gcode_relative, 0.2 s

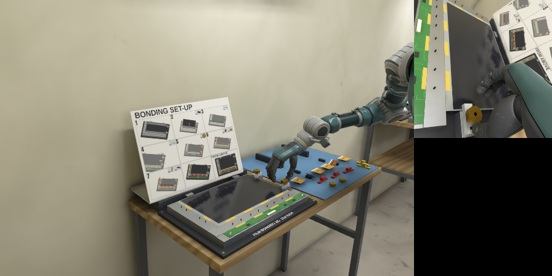R 369 -311 62, 13 2 -99, 98 16 14, 43, tips 7 16 124, 24 74 126, 7 74 125, -10 41 66, -21 39 60. Base. Camera 693 797 565, -5 -95 -30, -100 5 1

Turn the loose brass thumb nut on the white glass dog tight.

G91 G1 X1.7 Y10.1 Z0.3 A0.0 B0.0 C0.0 S44.8
M100 (thumb) 3.3 -0.2 0.2
